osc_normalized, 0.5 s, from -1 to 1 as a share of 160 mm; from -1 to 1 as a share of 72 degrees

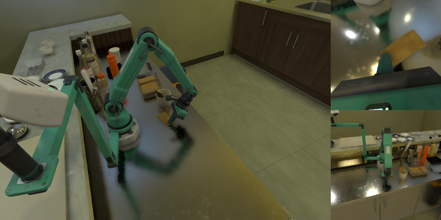R 263 11 839, -55 -2 -84, -4 100 0, 0. Camera 184 -698 1571, 6 74 -67, 98 -16 -8

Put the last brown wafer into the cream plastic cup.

[0.028, 0.026, 0.086, 0.157, -0.087, 0.287, 0.20]
